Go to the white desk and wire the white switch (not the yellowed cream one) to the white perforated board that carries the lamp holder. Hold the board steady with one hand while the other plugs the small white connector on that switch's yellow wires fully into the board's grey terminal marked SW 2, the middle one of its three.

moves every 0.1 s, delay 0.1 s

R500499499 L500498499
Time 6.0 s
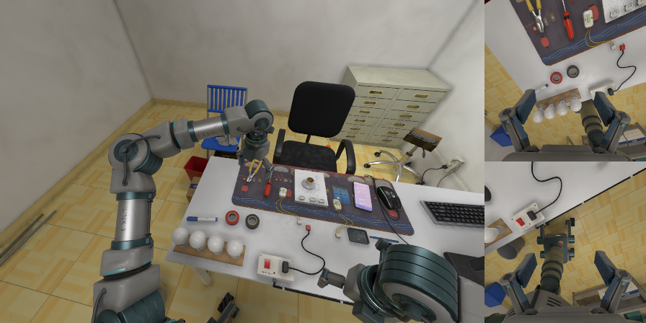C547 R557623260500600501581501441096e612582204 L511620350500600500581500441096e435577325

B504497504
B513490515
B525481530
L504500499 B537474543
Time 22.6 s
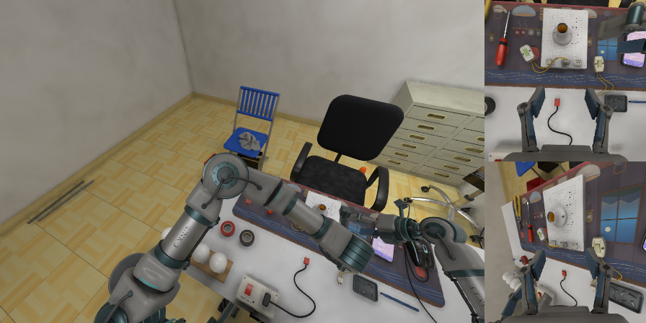C547 R603656316457579544571560463070e617621213 L570653303520588542590500457070e490577309

hold
hold
hold
hold
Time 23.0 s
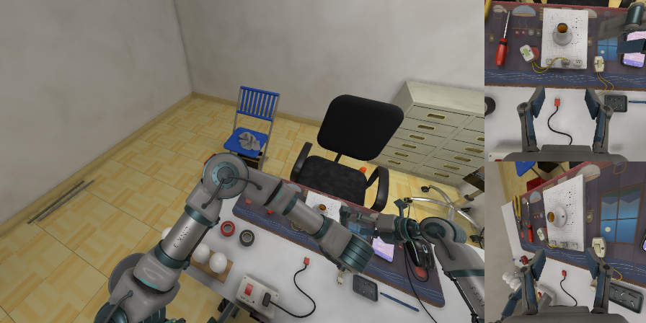C547 R603656316457579544571560463070e617621213 L570653303520588542590500457070e490577309

hold
hold
hold
hold
hold
hold
R499498499
done
